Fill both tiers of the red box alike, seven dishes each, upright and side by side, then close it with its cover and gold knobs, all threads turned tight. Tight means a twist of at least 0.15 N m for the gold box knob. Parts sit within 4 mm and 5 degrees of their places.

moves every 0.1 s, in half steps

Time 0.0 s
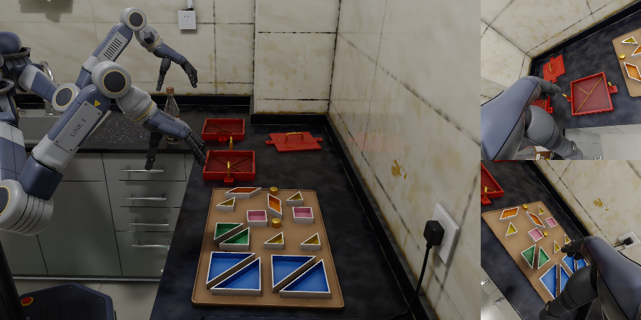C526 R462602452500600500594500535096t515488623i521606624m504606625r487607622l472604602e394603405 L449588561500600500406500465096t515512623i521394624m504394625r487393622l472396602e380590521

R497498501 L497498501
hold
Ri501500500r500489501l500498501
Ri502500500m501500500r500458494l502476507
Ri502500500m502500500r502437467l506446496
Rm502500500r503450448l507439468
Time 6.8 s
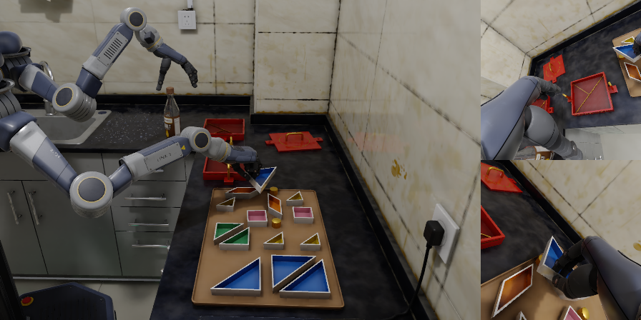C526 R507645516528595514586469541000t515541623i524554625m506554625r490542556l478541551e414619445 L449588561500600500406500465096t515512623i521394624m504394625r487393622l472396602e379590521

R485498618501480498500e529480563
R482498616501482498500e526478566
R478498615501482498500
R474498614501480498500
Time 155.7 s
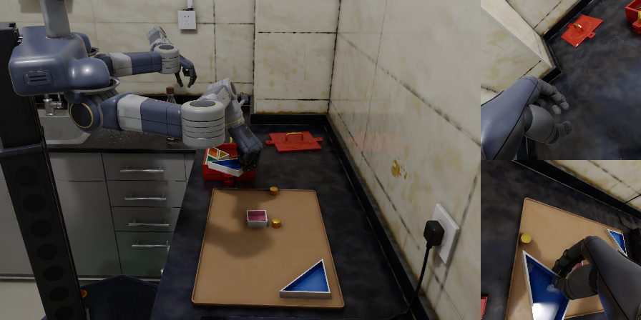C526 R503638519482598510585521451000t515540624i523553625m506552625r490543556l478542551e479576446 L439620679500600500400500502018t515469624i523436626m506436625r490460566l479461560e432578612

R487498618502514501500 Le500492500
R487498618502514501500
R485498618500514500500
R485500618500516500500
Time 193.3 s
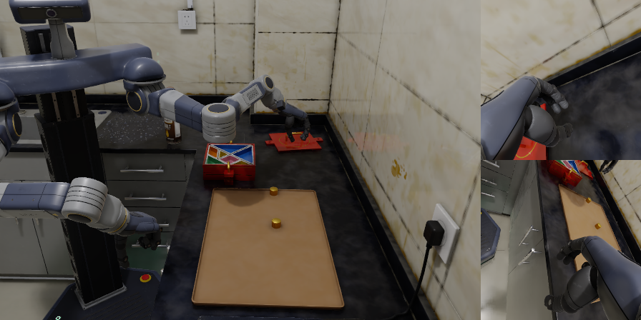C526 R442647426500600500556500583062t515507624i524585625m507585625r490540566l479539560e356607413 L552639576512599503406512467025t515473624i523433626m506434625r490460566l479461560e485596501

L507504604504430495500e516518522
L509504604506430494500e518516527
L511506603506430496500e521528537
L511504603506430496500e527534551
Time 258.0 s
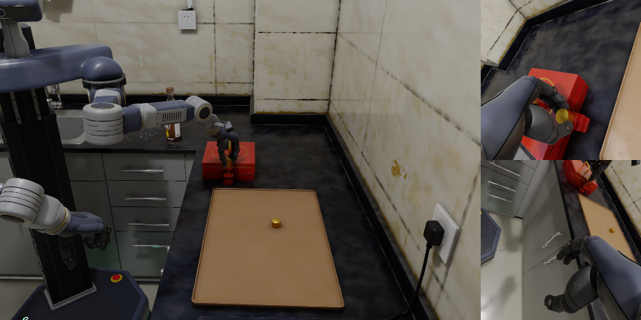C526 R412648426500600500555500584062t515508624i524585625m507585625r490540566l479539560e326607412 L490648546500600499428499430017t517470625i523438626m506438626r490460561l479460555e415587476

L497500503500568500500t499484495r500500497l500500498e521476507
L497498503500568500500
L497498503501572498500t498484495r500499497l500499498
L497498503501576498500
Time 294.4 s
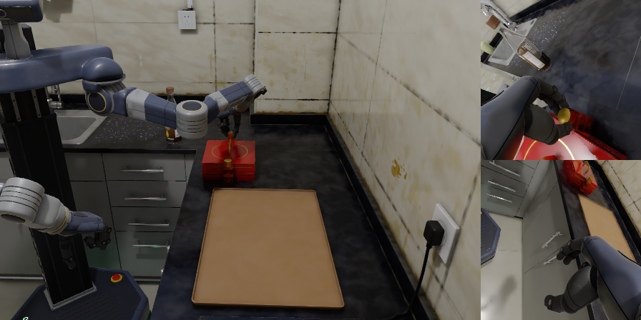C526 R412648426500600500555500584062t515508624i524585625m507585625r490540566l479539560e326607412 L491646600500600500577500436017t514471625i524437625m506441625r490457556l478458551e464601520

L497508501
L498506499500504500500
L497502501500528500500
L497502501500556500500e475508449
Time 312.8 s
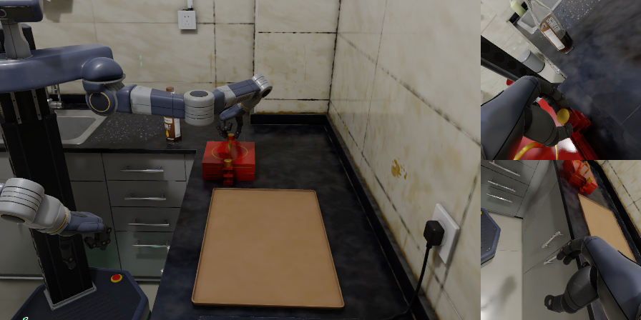C526 R412648426500600500555500584062t515508624i524585625m507585625r490540566l479539560e326608412 L491648600500600500596500473026t515474624i524432626m506433626r490460566l478460559e468596532

L497500501500502500500t500495500i499507500m500506500
L498500499500504500500
L498498499500506500500t500495500i500507500m500506500
L498498499500510500500t500497499i500503499m500502499
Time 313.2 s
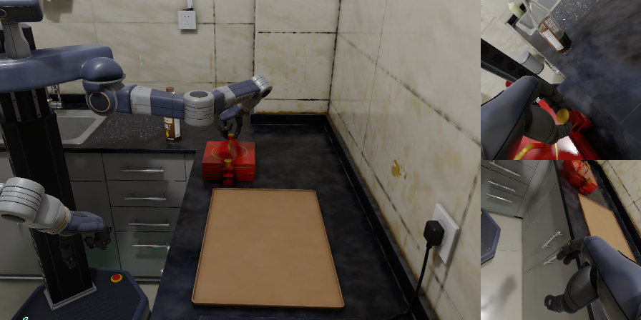C526 R412648426500600500555500584062t515508624i524585625m507585625r490540566l479539560e326608412 L491648600500600500596500470020t515471625i524437626m506437626r490460566l478460559e468597531

L498498499500530500500t501491497i499506497m500504497r500499498l501500499
L498498499501556498500t501485495i498507497m500507496r500500497l501500497e483506439
L496498501501582498500t501484495i498508497m500508496
L496496501500598500500t500486496m500508497r500500497l501500497e460504406
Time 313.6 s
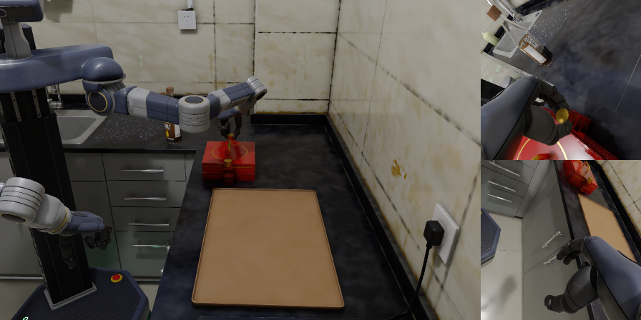C526 R412648426500600500555500584062t515508624i524585625m507585625r490540566l479539560e326607412 L492648600501600500577499436017t516470624i524438625m506437625r490460564l479460557e464598520

L497496501500606500500r500500497
L497496501500606500500r500500497l500500498e458480424
L496496501503596499500i499508498r500500497l500500498e470458445
L496496501503584499500e479432470
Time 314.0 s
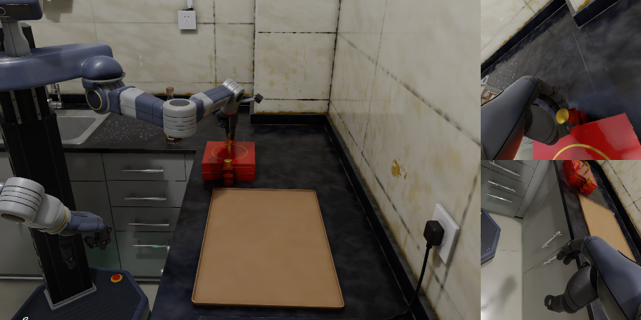C526 R412648426500600500555500584062t515508624i524585625m507585625r490540566l479539560e326607412 L492648600500600499511499401017t516470624i524438625m506438625r491460560l479460554e457593505

L496496501502576501500r500499497l500499498
L497496501500570500500e495416509
L496496501501564498500
L496498501501560498500m500507497r499499499l500499499
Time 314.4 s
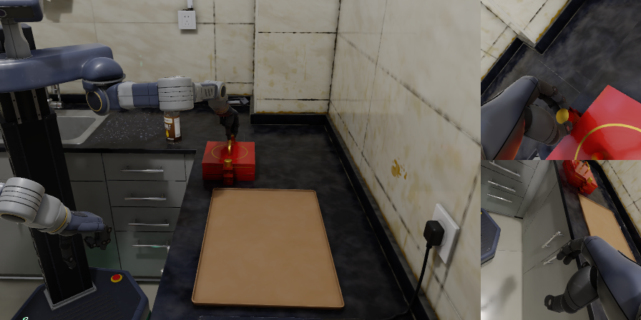C526 R412647426500600500555500584062t515508624i524585625m507585625r490540566l479539560e326607412 L492648600500600499459500409017t516470624i524438625m506438625r491459557l479459552e456575507

L496498501500562500500e512478532
L496498501500566500500e524534523
L496496501500570500500t499486495r500499499l500500499e531566525
L496496501500582500500
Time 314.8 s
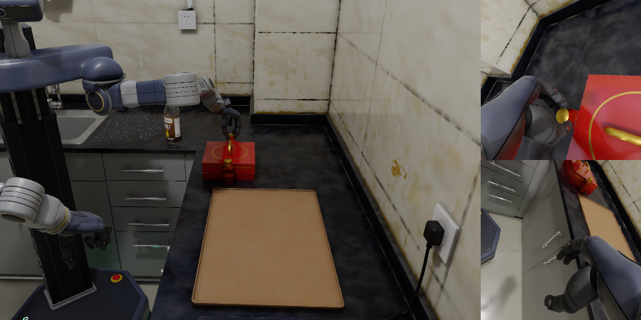C526 R412648426500600500555500584062t515508624i524585625m507585625r490540566l479539560e326607412 L491648600500600500421500439017t516470624i524438626m506438625r490458557l478458551e460579513

L497496501500598500500
L497496503498606499500
L495496502498608499500e529506607
L496496501498608499500e518492603
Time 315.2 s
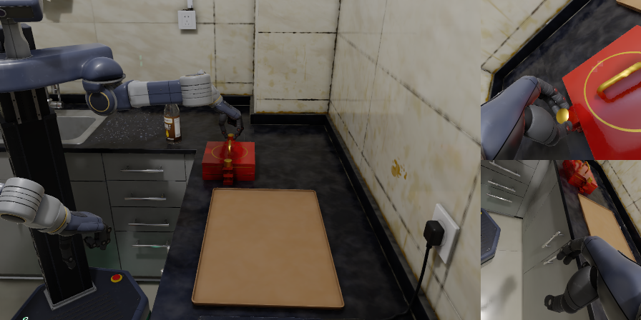C526 R412648426500600500555500584062t515508624i524585625m507585625r490540566l479539560e326607412 L491648600499600501401499510017t516470624i524438626m506438625r490458556l478459551e468582533

L496496501498608499500
L496496501498596499500e507516574
L496496501497578501500e500498561
L496496501497550501500e497486539
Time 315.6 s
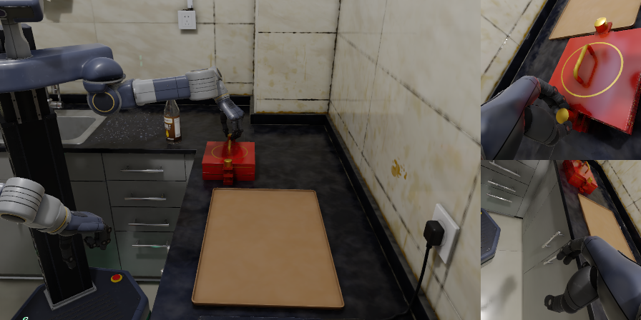C526 R412648426500600500555500584062t515508624i524585625m507585625r490540566l479539560e326608412 L491648600500600501431500572017t516470624i524438626m506438625r490458556l478459551e469582549

L496496501497522501500t498486496r500499500
hold
L496496501500500500500
hold
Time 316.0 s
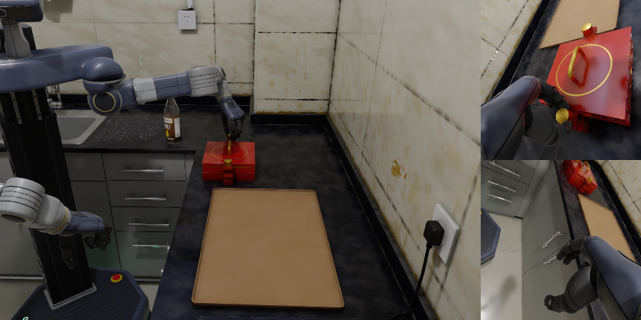C526 R412648426500600500555500584062t515508624i524585625m507585625r490540566l479539560e326608412 L491648600500600500438500578017t515470624i524438626m506437625r490457556l478459551e469581552

Lt499487497i499507498m500506498
L497496501500498500500t500494499i499503499m500503499
L497496501500496500500t500501500i500499500m500500499
L497498501500478500500t500502500i500498500m500499500
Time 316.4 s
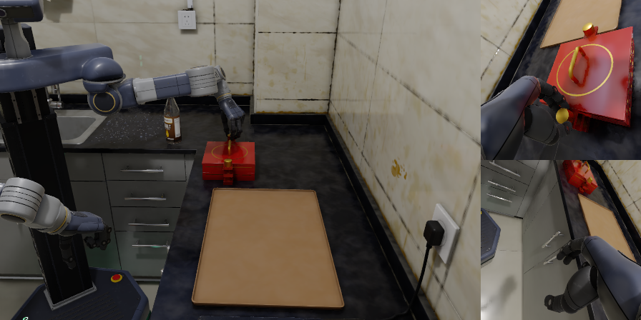C526 R412648426500600500555500584062t515508624i524585625m507585625r490540566l479539560e326608412 L491648600500600500437500577019t515470624i524437626m506436626r490457556l478459551e469581552

L497498501500452500500t500503500i500497500m500498500e498484468
L496498501500424500500t500503500m500497500
L496500499500404500500t500501500e497504423
L498498499500396500500i500498500r500501501l500500501
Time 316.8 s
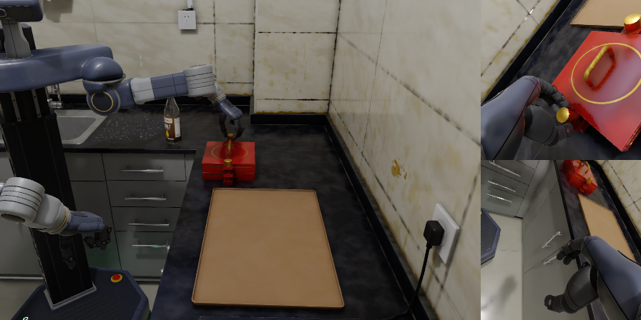C526 R412647426500600500555500584062t515508624i524585625m507585625r490540566l479539560e326607412 L491648600500600499406500534025t515473624i524434626m506433625r490457556l478459551e468580541

L498498499502394501500i500498500m500499500r500501502e480500396
L498498499502394501500t500501500r500503503l500501503
L498498499500394500500r500501506l500501503e463500392
L498498499500404500500r500501505l501503504
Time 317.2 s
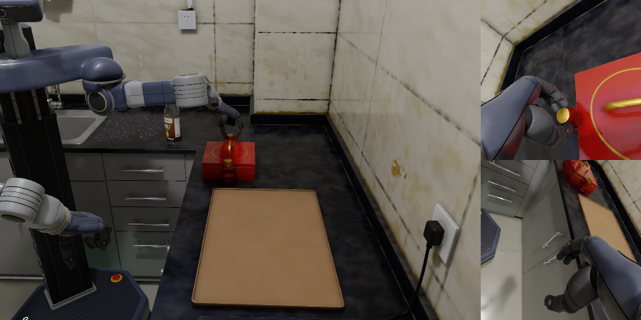C526 R412648426500600500555500584062t515508624i524585625m507585625r490540566l479539560e326607412 L491648600500600499410500456026t515474624i524432626m506432625r490460560l478459554e463580519

L498500499502420501500i499500500r500501503l501502503
L497500501501430503500m501500500r500500502l501501503e471508444
L500500500501434503500r500500502
L502498501502434501500r500500502l500500502
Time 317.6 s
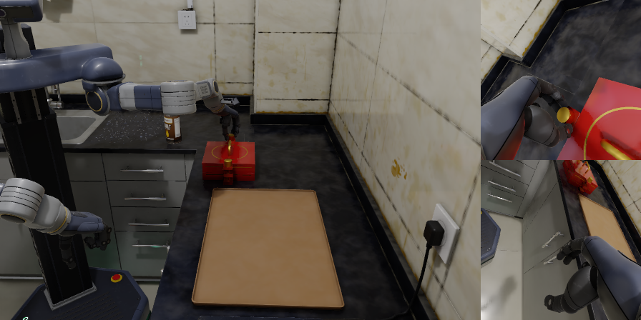C526 R412648426500600500555500584062t515508624i524585625m507585625r490540566l479539560e326608412 L491648600500600499448499415027t515474624i523432626m506432625r490460564l479461557e457582507

L500498500502434501500r500500502e488546473
Re502500501 L500498500500430500500l500500501e496550488
L499498502500422500500l500499501
L497500501500416500500e511558517
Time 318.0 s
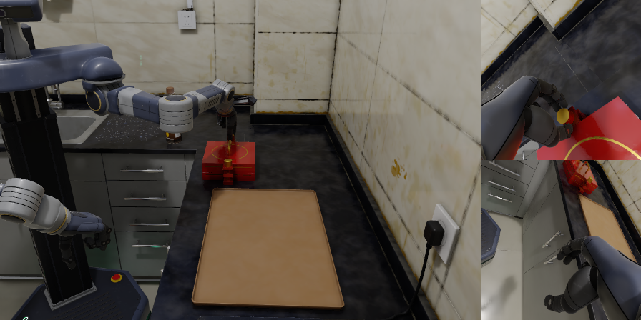C526 R412648426500600500555500584062t515508624i524585625m507585625r490540566l479539560e326608412 L491648600500600500499500400027t515474624i523432626m507432625r490460566l478461559e456593504

L497500501500408500500
L497500501500398500500e533522558
L497500501500394500500
L499498502499394497500e542492593
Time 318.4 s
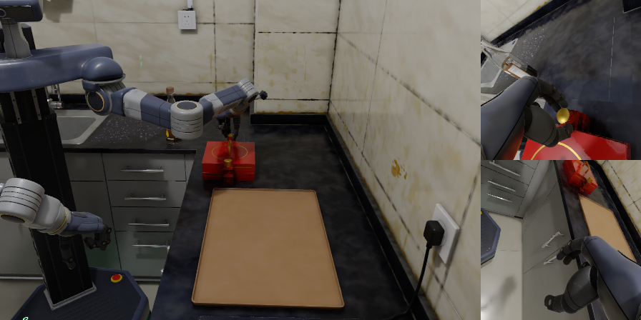C526 R412648426500600500555500584062t515508624i524585625m507585625r490540566l479539560e326608412 L491648600500600501566501425027t515474624i523432626m507432625r490460566l478461559e462599516

L497498503498406499500
L497498501498424499500
L498498499498454499500
L498498499497482497500
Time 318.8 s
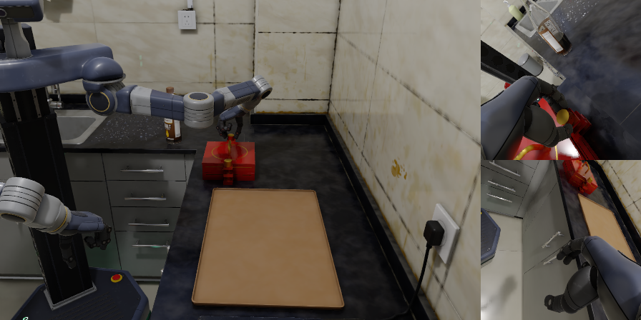C526 R412647426500600500555500584062t515508624i524585625m507585625r490540566l479539560e326607412 L491648600499600501596502472027t515474624i523432626m507432625r490460566l478461559e468598531

hold
L498498499498500499500
hold
hold
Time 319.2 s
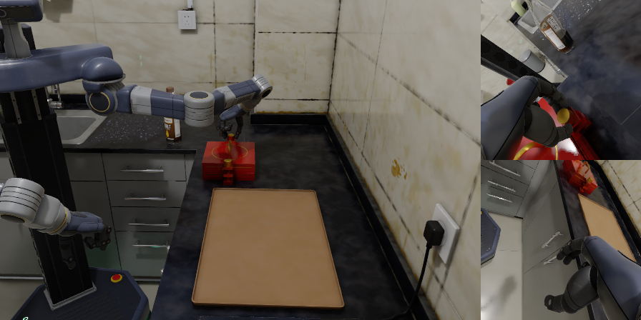C526 R412648426500600500555500584062t515508624i524585625m507585625r490540566l479539560e326607412 L491648600499600500596501473027t515474624i523432626m507432625r490460566l478461559e468597532

L497500501500502500500t500498500i500504500m500503500
L497498501501504498500t500495500i500506500m500505500
L497498501501506498500i500507499m500505500
L498498499500510500500t500496500i500507499m500505500e498494489
